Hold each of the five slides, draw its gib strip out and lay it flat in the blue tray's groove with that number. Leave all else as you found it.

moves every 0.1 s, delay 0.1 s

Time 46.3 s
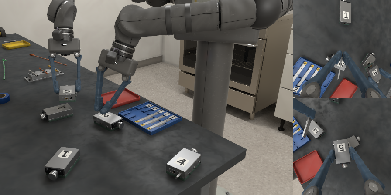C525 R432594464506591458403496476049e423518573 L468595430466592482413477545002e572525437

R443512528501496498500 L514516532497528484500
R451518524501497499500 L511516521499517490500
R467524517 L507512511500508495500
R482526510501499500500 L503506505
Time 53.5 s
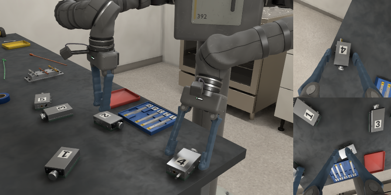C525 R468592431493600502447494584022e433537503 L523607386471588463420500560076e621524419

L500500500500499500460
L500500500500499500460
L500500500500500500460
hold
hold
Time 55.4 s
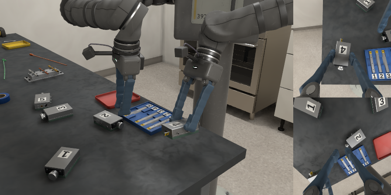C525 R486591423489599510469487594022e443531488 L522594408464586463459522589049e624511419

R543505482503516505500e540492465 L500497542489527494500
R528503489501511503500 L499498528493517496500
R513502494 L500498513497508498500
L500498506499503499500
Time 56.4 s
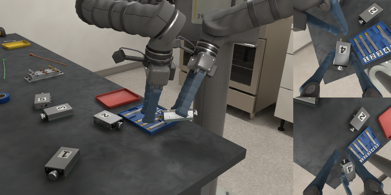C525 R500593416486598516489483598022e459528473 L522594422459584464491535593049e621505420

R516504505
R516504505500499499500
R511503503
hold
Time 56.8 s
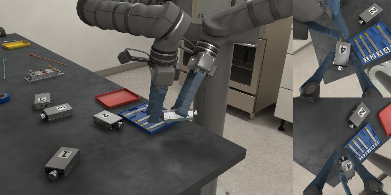C525 R505594418487598516489483598022e460529472 L522594422459584464490535593049e621505420

hold
hold
R500500500500500500478
hold
hold
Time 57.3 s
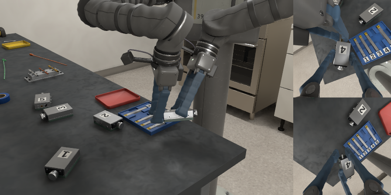C525 R506594418487598516488483598022e460530472 L522594422459584464491535593049e621505420

hold
R501500501
hold
R500500501
R496500500
R491500499
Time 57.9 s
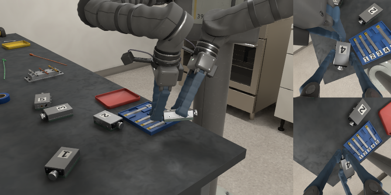C525 R506594418487598515488483598002e460530472 L522594423459584465491535593049e621505420

R483500498
R477501498
R471501497
R467501497
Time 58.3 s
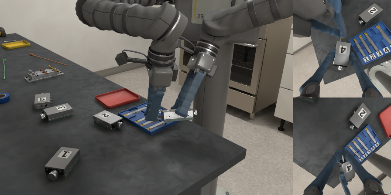C525 R502595418487598516488483598002e458530473 L522594422459584465491535593049e621505420

R465501496500500500500
R465501496
R465501496
R466501498499499500500 L500497499500499501500
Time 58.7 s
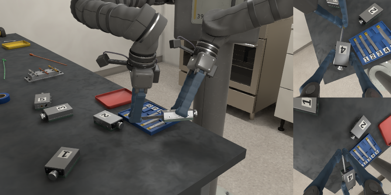C525 R490595416488598516488482598002e454529477 L522594422459584464491535593049e621505420

R470500505497494500500 L500497492502495502500
R475499515495486500500 L501498481505488504500
R483499529492475500500 L501498464509477506500
R489501541490466500500 L502499449513468509500e509517497
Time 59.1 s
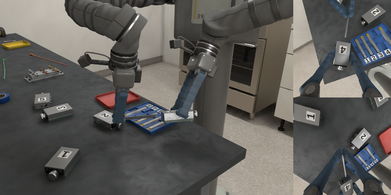C525 R480595417487598513482485597002e448528482 L522593420459584464485533593049e622506420

R495506547489463501500 L501502437515461511500e506521498
R498510545490465502500 L502506434516458512500e502525498
R502514535493474502500 L502513438514460511500e497528498
R503515523496484502500 L503518447511465510500e494528499
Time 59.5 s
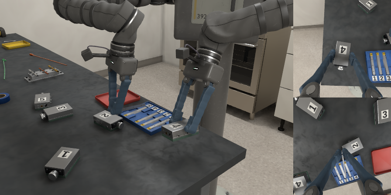C525 R477597431484599494446496584002e434529499 L522595401465586463446514583049e624513419

R503511511 L502525464507476507500e492526500
R502506505 L501526480503486504500
L500522493
L500514499
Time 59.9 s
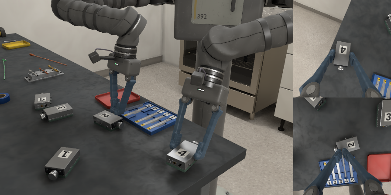C525 R478601437483598488434498576002e431531505 L523603386470588462421500561049e622522419

hold
L500501501
L500499501
L500499501500500501500
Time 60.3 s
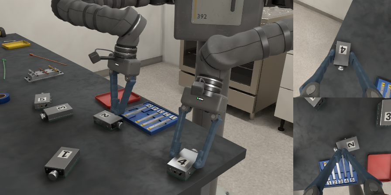C525 R478601437484598488435498576002e431531505 L523607386471588462420500560049e621525419

hold
hold
L500501500501500500527
hold
hold
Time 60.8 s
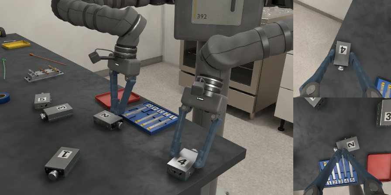C525 R478601437484598488435498576002e431531505 L523607386471588462420499560049e621525419

hold
hold
L500501501
R503502503 L500498501
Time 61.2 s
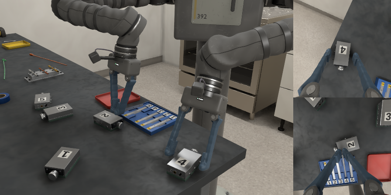C525 R478601437484598488435498576002e431531505 L523607386471588462420499560076e621525419

R509506509 L500492500
R515511516500499500500 L500483500
R518514519 L500474500
R516514517 L500471500
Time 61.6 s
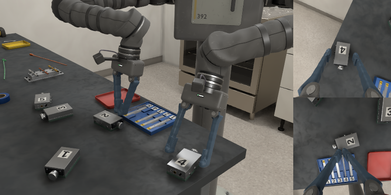C525 R481603440483598488434498575002e431532505 L523604386470588462420499560076e622523419

R510512511 L501473499
R505508505 L501481500
L500489500
hold
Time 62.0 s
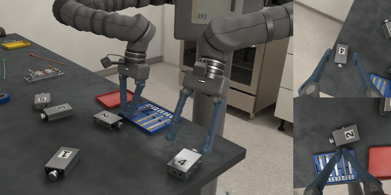C525 R484607444484598488434498575002e431534505 L523595386470588462420499560076e623518419

hold
hold
R500500500500500500516
hold
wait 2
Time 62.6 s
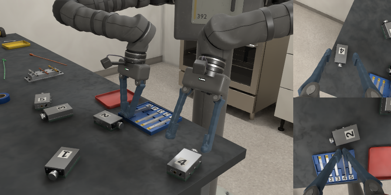C525 R484607444484598488434498575002e431534505 L523595386471588462420499560076e623518419

hold
hold
R500495500 L503497503
R500487500 L506493508
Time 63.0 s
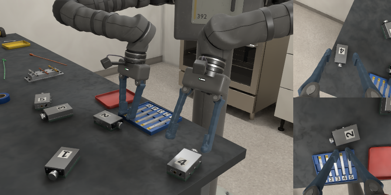C525 R484607444484598488434498575022e431534505 L523595386471588462420499560076e623518419

R501476502499499500500 L512486515501500500500
R501466505497499499500 L518480521502500499500
R502461510493499498500 L522476526503500499500
R504461516489499497500 L524477529503500498500
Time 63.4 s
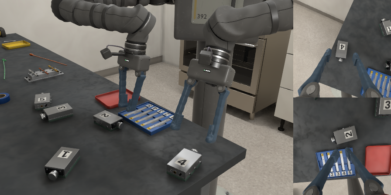C525 R485599445484598486433500574022e430531506 L527590391471588463420499560076e627515419

R506465520486499496500 L521481525503500499500
R506470522485499496500 L515488518
R505477519487499497500 L508494510
R504485514491499498500 L503497505
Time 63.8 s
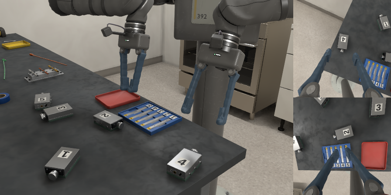C525 R486587451489595470433515572022e425528517 L534584399471589465420498560076e634510420

R502491507495499499500
R501496503498500499500
hold
hold
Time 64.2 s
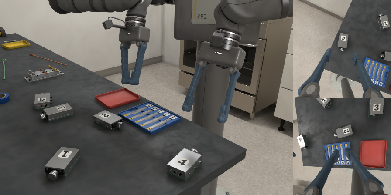C525 R487584454490593464432520571022e423527523 L534583400472590466420497560076e635509420

hold
hold
hold
hold
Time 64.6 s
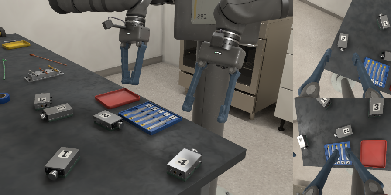C525 R487584454490593464433520571022e423527523 L534583400472590466420498560076e635509420

hold
hold
hold
hold
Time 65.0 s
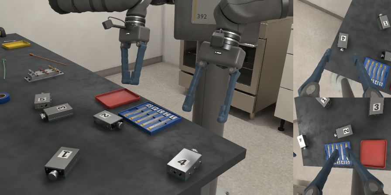C525 R487584454490593464433520571022e423527523 L534583400472590466420498560076e635509420

done
